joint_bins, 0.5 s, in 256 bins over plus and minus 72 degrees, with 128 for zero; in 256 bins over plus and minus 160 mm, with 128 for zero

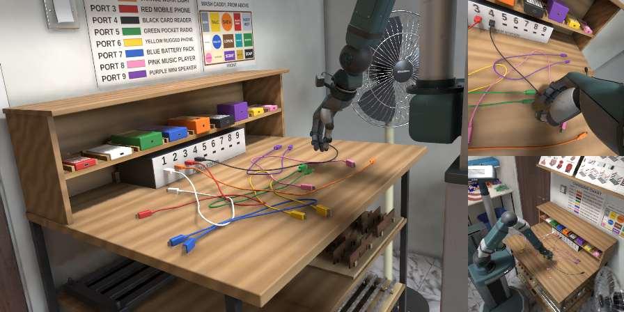R joints -76 36 120 -2 28, 155 487 853, -30 -4 -95, 59 78 -22, 19, tips 15 30 124, 24 64 125, 7 64 126. Torso joints 645. Base. Camera -806 7 1117, 75 61 -25, 61 -79 -8

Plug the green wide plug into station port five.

128 135 108 168 185 51 128 128 128 128 128 128 128 128 128 128 128 128 128
